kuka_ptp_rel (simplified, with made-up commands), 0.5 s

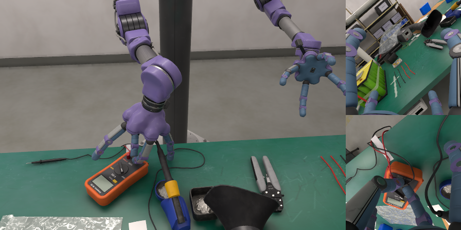R joints 35 -4 64 19 -121 37, 685 -309 61, 2 -33 -95, 100 6 0, 1, tips 0 -10 178, 116 0 177, 0 11 177, -115 0 177. L joints -14 31 98 132 -27 7, 625 316 156, 89 -46 -7, -45 -88 13, 195, tips 0 110 179, 110 0 179, 0 -110 179, -110 0 179. Camera 1329 -363 723, -76 20 -62, 25 97 0

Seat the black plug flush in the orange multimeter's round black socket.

R: PTP_REL {A1 -0.03, A2 0.01, A3 0.69, A4 0.49, A5 -0.91, A6 0.28}
R: GRIP(0.0)
R: SET_thumb({thumb_x 0.0, thumb_y -2.3, thumb_z 1.9})
R: SET_middle({middle_x -0.4, middle_y 3.8, middle_z 3.2})
L: PTP_REL {A1 -0.03, A2 0.03, A3 0.02, A4 0.09, A5 0.01, A6 -0.07}
